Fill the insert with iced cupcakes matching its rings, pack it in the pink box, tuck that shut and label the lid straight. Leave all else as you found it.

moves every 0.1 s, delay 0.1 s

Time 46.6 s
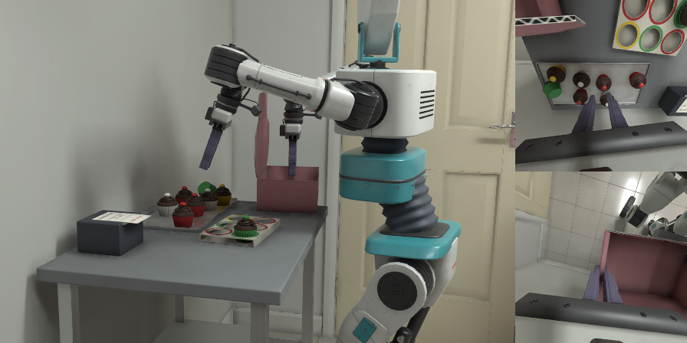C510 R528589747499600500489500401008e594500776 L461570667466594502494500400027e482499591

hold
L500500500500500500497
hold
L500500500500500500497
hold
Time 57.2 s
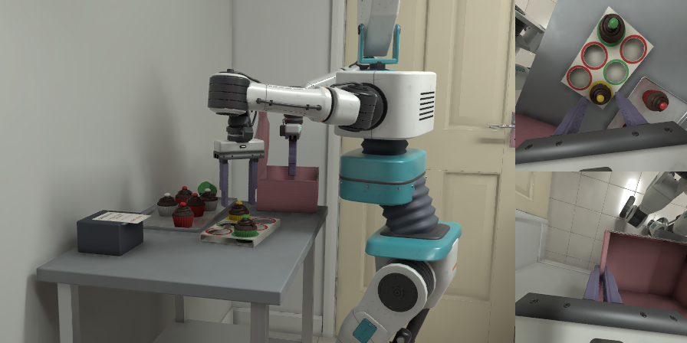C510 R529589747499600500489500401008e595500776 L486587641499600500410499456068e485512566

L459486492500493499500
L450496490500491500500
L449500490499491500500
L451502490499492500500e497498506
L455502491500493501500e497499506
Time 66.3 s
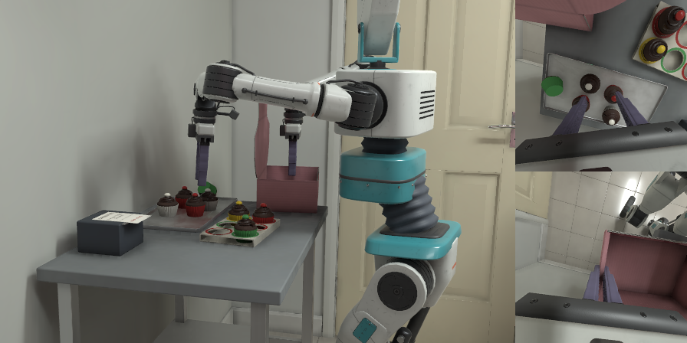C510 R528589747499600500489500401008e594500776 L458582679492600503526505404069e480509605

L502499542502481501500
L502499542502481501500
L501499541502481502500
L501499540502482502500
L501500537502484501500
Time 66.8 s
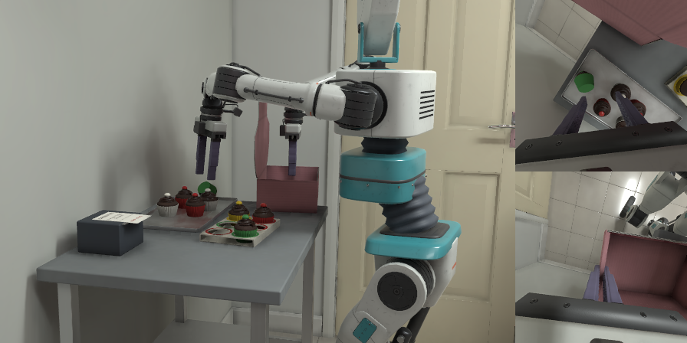C510 R528589747499600500489500401008e594500776 L459582701489599502559508419069e486510629

L501500528502487501500
L501500519501491501500
L500500509501496501500
L500500503
hold
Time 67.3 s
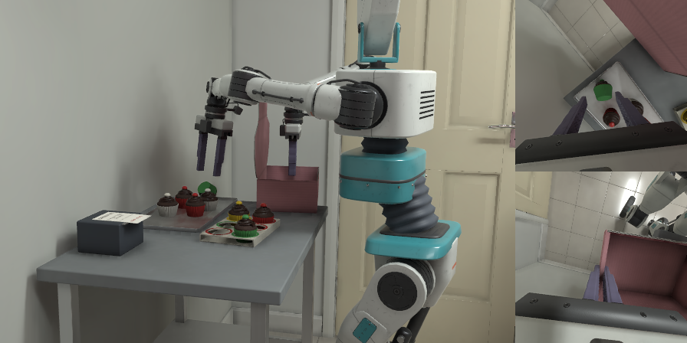C510 R529589747499600500489500401008e594500776 L460582712488599502572510431069e492512639

hold
L501507500
L502515500500500501500
L503525500
L502530500500501501497
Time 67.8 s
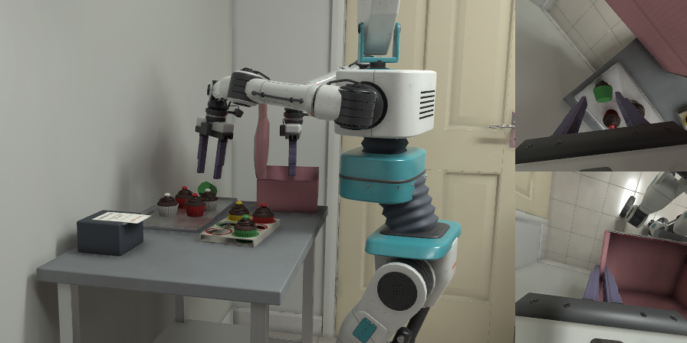C510 R529589747499600500489500401008e594500776 L461586712487599502572511431069e491515639

L500530500500501500496
L498526500
L498520501500500500497
L498513501
L499506500500500500497
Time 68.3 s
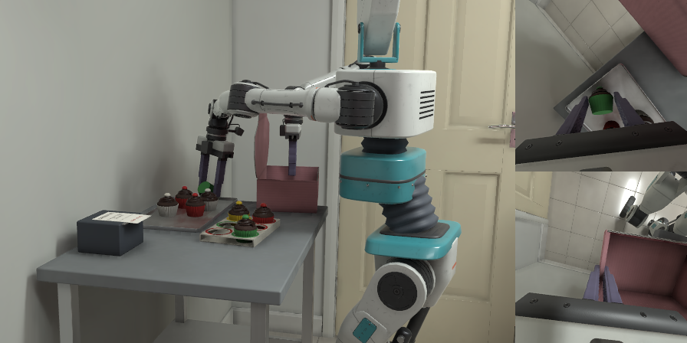C510 R528589747499600500489500401008e594500776 L460600712487599502571511430062e491522640

hold
L500501500500500500497
hold
hold
hold
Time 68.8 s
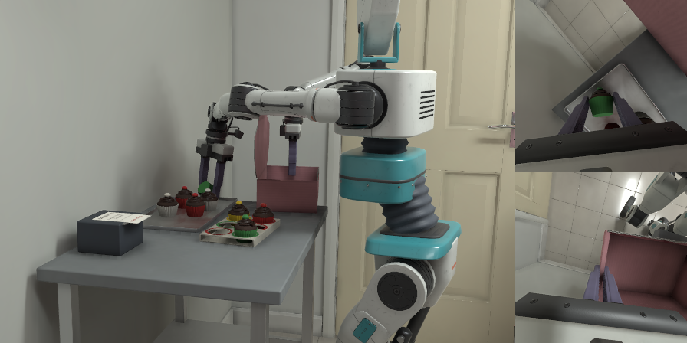C510 R529589747499600500489500401008e594500776 L460601712486599502571511430056e491522640

hold
hold
hold
L500501500500500500497
L500501500500500500509
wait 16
L500500500500500500497
L500500500500500500509
hold
L499500500500500500497
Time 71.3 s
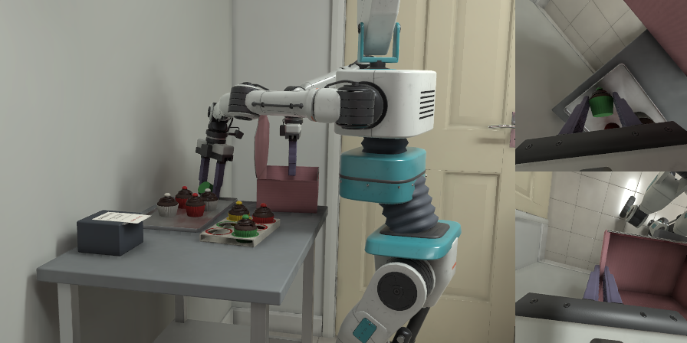C510 R528589747499600500489500401008e594500776 L460601712486599502571511430054e491522640

hold
L500500500
hold
hold
hold
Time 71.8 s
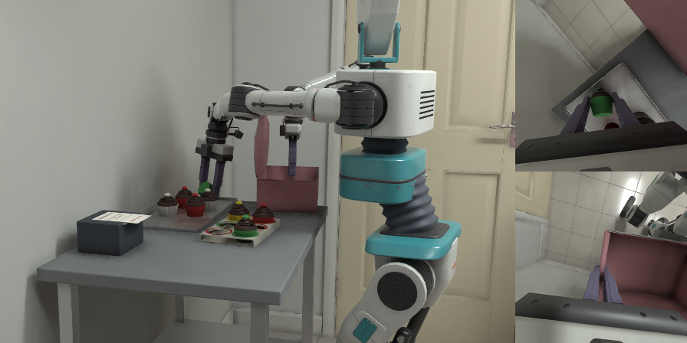C510 R528589747499600500489500401008e594500776 L460601712486599502571511430052e491522640

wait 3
L500492500
L500482500
L500470500
L500462499
L499459493502500498500
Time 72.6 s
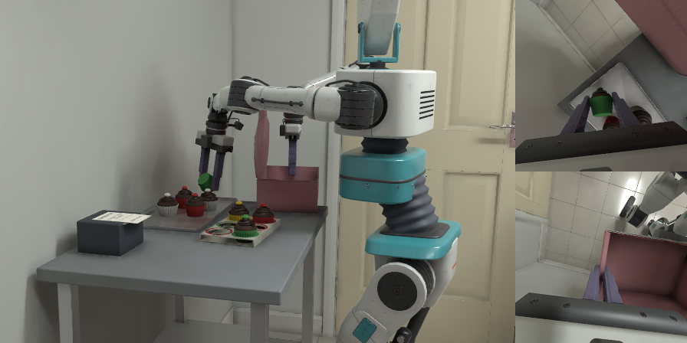C510 R528589747499600500489500401008e594500776 L460589712486599502571511430052e491516639

L498464486504500496500
L497478476507500492500
L497492466509500489500
L496499461510500488500
L496501461510500488500
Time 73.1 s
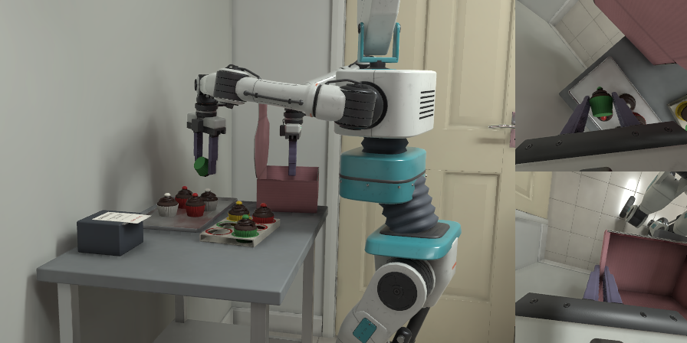C510 R528589747500600500489500401008e594500776 L458579698501599516572510432052e481512616

L497501461510500488500e491509445
L497500461511500487500
L496500460511500487500
L495500460510500488500
L496499461510500488500
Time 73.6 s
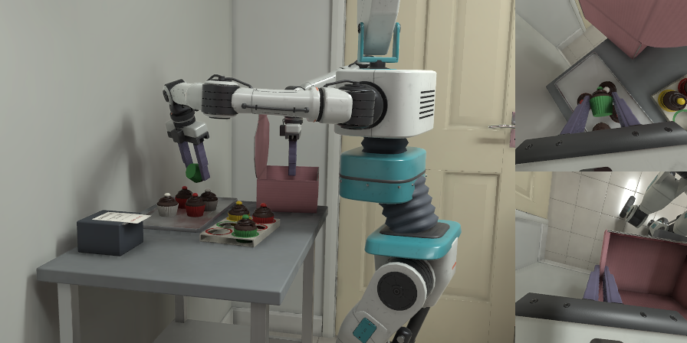C510 R528589747499600500489500401008e594500776 L456579677523591535575507434052e479519588

L497499461510500488500
L496499460510500488500
L496499461511500488500
L496502464511500488500
L496506467509500489500
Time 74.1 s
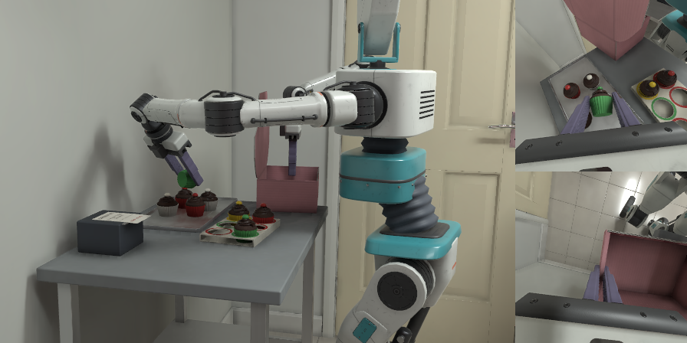C510 R529589747499600500489500401008e594500776 L453579656542575552576503435052e482527572

L497513473507500491500
L497521478505500494500
L498528483503500496500
L499529488502500497500
L499525492501500498500
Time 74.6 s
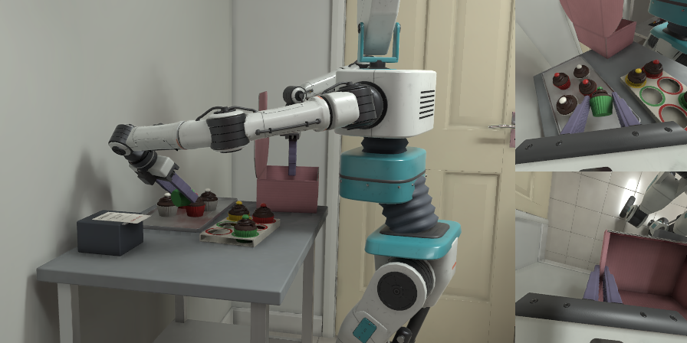C510 R528589747499600500489500401008e594500776 L452591644550564559576501435052e484535570

L499517495
L500509497500500500500
L500503499
hold
hold
